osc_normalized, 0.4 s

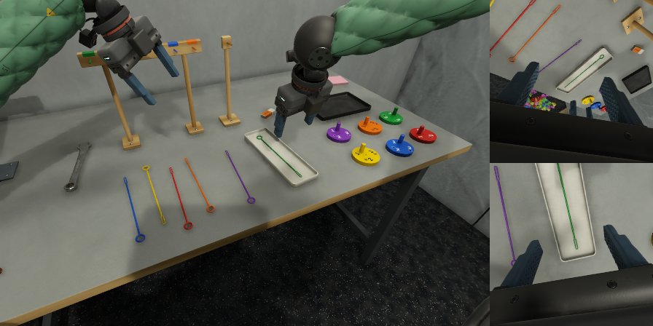R 597 -330 939, 28 -5 -96, 15 -98 9, 80. L 707 -51 1038, 3 -42 -91, 64 -69 34, 80. Camera 141 -33 1268, 72 -27 -64, -35 -94 0

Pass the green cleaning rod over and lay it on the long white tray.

done
